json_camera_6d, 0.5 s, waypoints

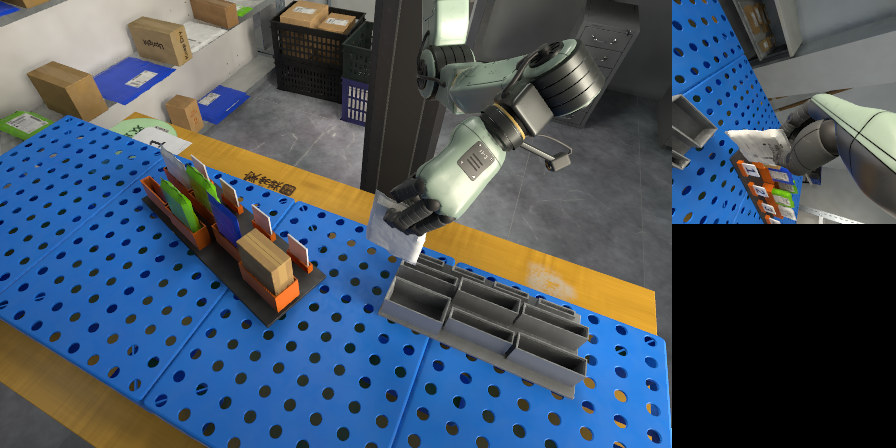R 103 -18 587, -53 27 80, -51 66 -56, 8, tips 20 43 148, 31 70 150, 8 70 150, -14 52 67. Camera 774, 1 -65 -76
{"arm": {"position": [0.103, -0.018, 0.587], "rotation": [0.680, 0.703, 0.209, -0.507, 0.657, -0.558], "gripper": 0.008, "thumb": [0.020, 0.043, 0.148], "index": [0.031, 0.070, 0.150], "middle": [0.008, 0.070, 0.150], "ring": [-0.014, 0.052, 0.067]}}

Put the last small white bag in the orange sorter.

{"arm": {"position": [-0.032, -0.087, 0.615], "rotation": [0.616, 0.754, 0.227, -0.572, 0.626, -0.530], "gripper": 0.000, "thumb": [0.023, 0.067, 0.139], "index": [0.029, 0.059, 0.146], "middle": [0.007, 0.058, 0.144], "ring": [-0.014, 0.052, 0.067]}}
